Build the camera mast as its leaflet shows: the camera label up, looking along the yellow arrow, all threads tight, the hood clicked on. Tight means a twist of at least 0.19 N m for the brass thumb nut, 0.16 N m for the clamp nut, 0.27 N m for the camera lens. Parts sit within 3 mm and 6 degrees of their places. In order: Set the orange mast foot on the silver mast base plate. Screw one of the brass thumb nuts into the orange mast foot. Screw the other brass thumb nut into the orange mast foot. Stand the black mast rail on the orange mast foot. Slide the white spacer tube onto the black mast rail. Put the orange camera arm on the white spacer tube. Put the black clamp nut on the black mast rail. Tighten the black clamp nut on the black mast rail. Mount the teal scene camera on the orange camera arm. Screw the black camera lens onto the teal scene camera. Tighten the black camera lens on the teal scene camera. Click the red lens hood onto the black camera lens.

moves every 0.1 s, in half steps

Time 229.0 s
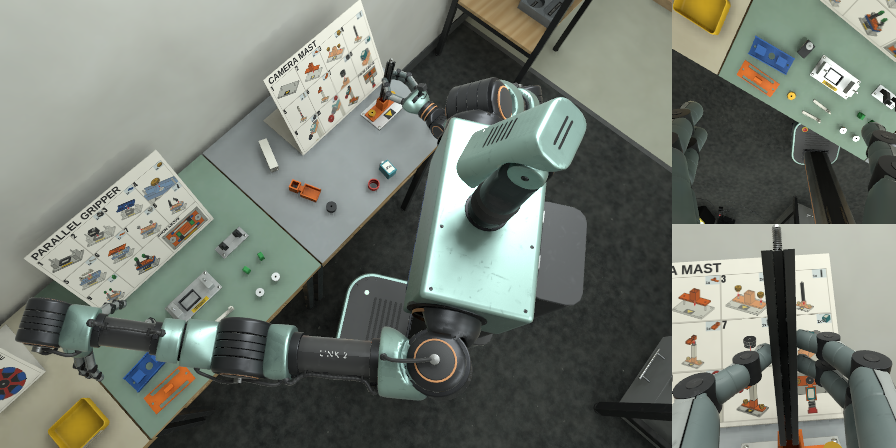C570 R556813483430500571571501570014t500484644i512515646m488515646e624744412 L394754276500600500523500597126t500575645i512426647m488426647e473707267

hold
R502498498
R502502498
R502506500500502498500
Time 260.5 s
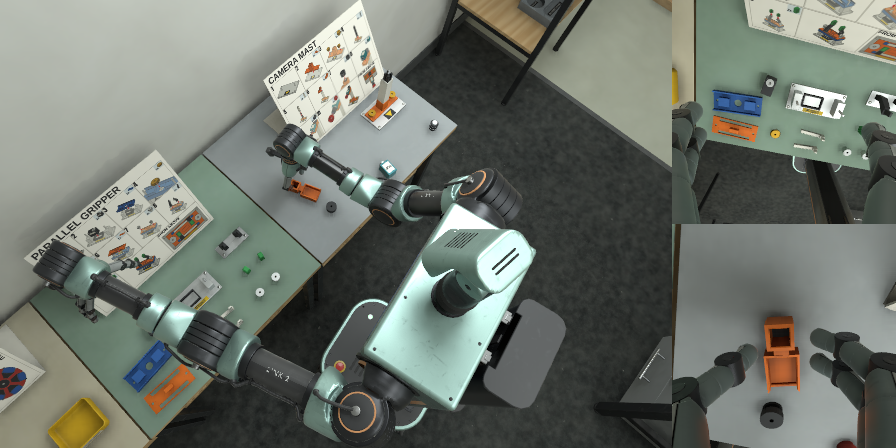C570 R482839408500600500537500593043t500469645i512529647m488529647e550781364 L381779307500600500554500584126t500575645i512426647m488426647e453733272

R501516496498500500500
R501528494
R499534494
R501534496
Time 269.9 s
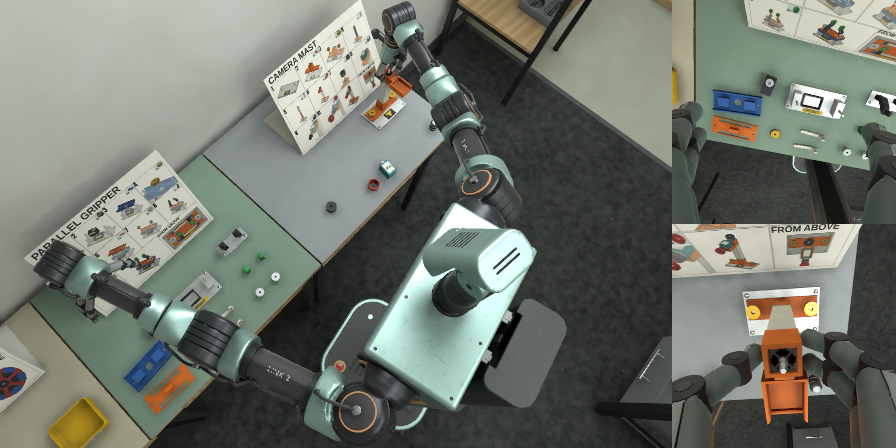C570 R554809484501600500568499573030t500475645i512522647m488522647e586752411 L381779307500600500554500584126t500575645i512426647m488426647e453733272

Rt500495500m500505500
Rt500499500
hold
hold
hold
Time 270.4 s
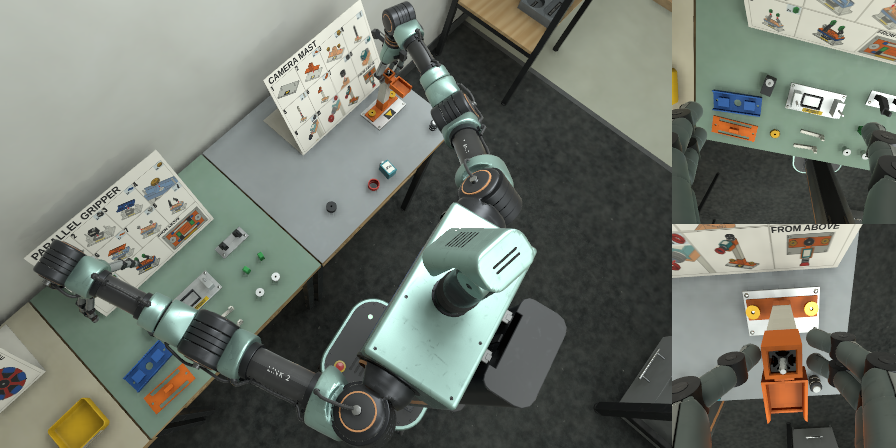C570 R554809484501600500568499573037t500472645i512526647m488527647e587752411 L381779307500600500554500584126t500575645i512426647m488426647e453733272

R501482496
R499464496t500498501i500502500m500502500
R491448492502496498500
R478444487507490497500
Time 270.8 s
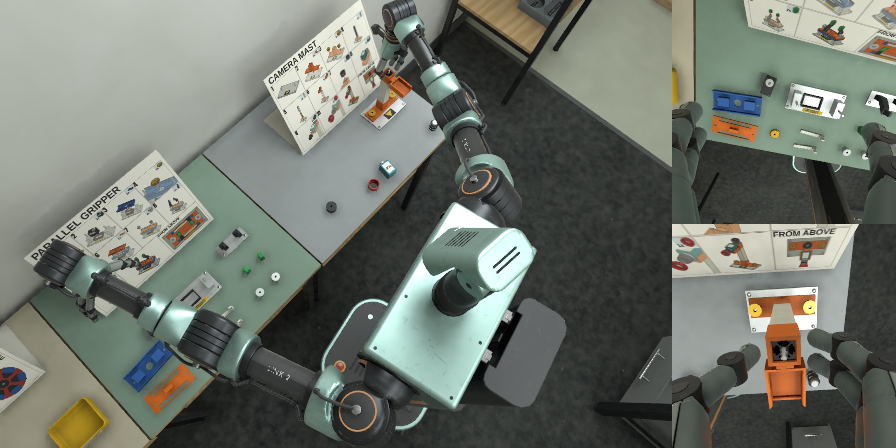C570 R553802484502600501567498574040t500471646i512528647m488528647e587751412 L381779307500600500554500584126t500575645i512426647m488426647e453733272

R452460474515480495500
R429482458521470490500
R422502443521466490500
R426512433518468494500
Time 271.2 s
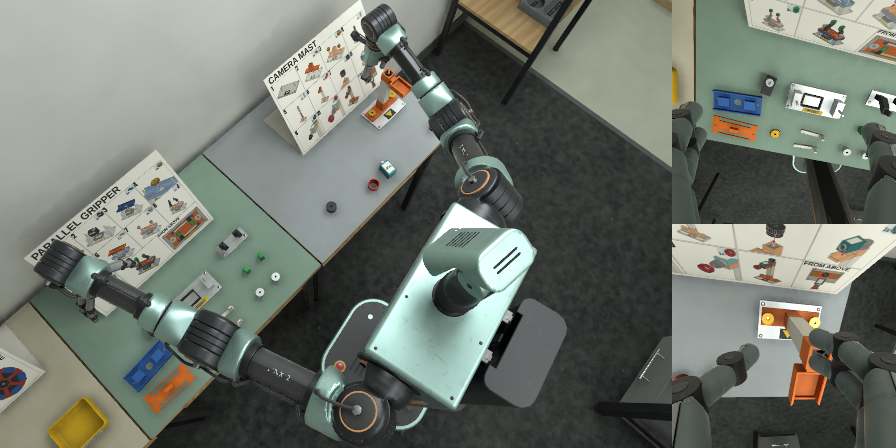C570 R539798476506599516550484585041t500470646i512528647m488529647e586759407 L381779307500600500554500584126t500575645i512426647m488426647e453733272

R435520423515470497500
R442522418513472499500
R448524416508476500500
R453526414505480503500
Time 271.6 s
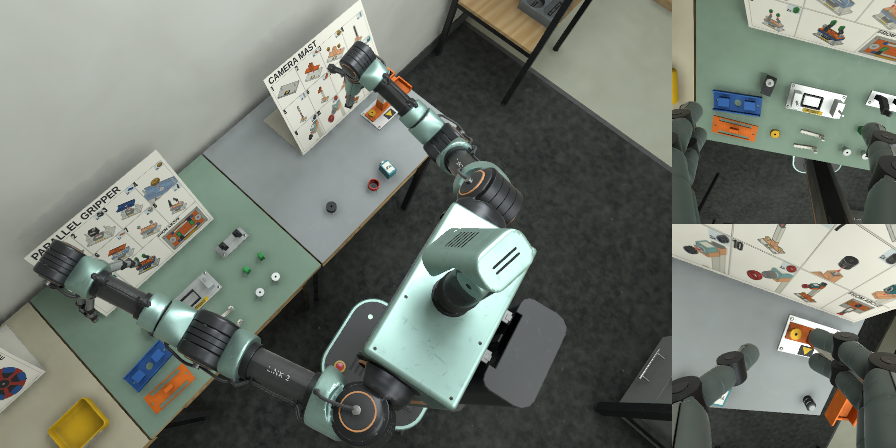C570 R526803459503596527531474591041t500470646i512528647m488529647e585771398 L381779307500600500554500584126t500575645i512426647m488426647e453733272

R457528413503482505500
R462530410499484504500
R466532407497488504500
R472534410495490503500
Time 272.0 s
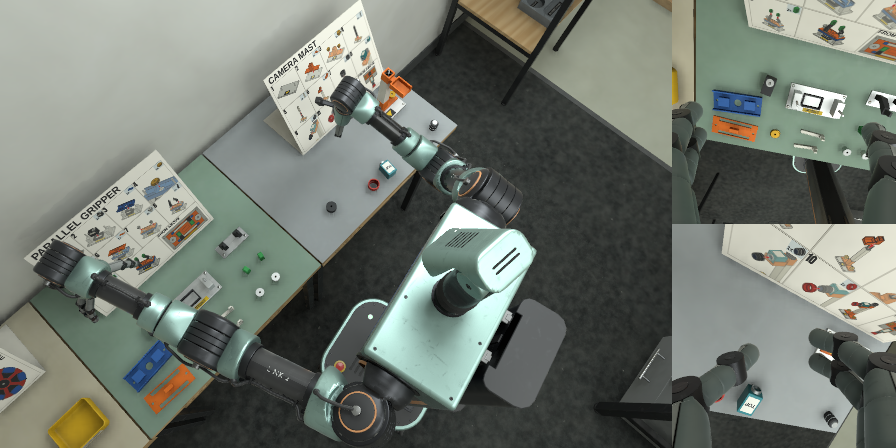C570 R517810439497596528521474594041t500470646i512528647m488529647e583781385 L381779307500600500554500584126t500575645i512426647m488426647e453733272

R476536409491492504500
R481538408489494504500
R484540409489496502500
R486540411487498501500
